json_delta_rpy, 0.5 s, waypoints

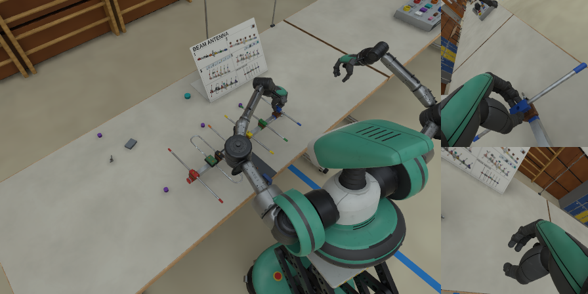R 579 -405 239, 0 0 -100, 100 1 0, 28, tips 15 25 124, 24 68 125, 6 69 125, -10 40 66, -21 39 59. L 621 -107 146, 0 -1 -100, -23 97 -1, 13, tips 15 -33 124, 23 -61 125, 7 -60 126, -10 -43 56, -22 -42 51. Base. Camera -127 542 1157, 53 -25 -81, -45 -89 -2

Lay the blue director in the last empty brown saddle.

{"right": {"position": {"x": 0.0, "y": 0.1, "z": 0.1}, "thumb": {"thumb_x": 0.2, "thumb_y": -0.2, "thumb_z": 0.0}, "index": {"index_x": 0.0, "index_y": 0.3, "index_z": 0.1}, "middle": {"middle_x": 0.0, "middle_y": -0.4, "middle_z": 0.0}, "ring": {"ring_x": 0.0, "ring_y": 0.0, "ring_z": 0.2}, "little": {"little_x": 0.3, "little_y": 0.0, "little_z": 0.0}}, "left": {"position": {"x": 0.0, "y": 0.0, "z": -9.6}, "grip": 0.00, "thumb": {"thumb_x": 0.4, "thumb_y": -18.8, "thumb_z": -6.8}, "index": {"index_x": -1.1, "index_y": 8.6, "index_z": -2.8}, "middle": {"middle_x": -1.5, "middle_y": 10.0, "middle_z": -5.1}, "ring": {"ring_x": -0.2, "ring_y": -0.3, "ring_z": -0.2}, "little": {"little_x": 0.4, "little_y": 0.0, "little_z": 0.0}}, "base": {"forward": 0.0, "left": 0.2, "turn_left": 0.0}}
